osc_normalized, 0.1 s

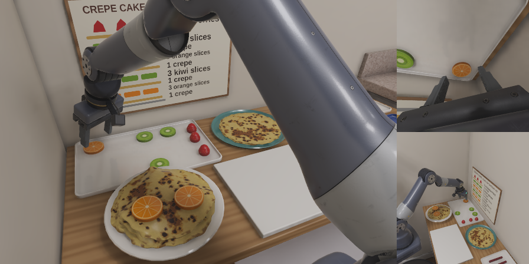R 714 91 69, 37 12 -92, -31 95 0, 65. Base. Camera 107 256 437, 64 -55 -53, -65 -76 -1

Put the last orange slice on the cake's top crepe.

[0.063, 0.010, -0.029, 0.002, -0.005, -0.005, -0.18, 0.000, 0.000, 0.000]
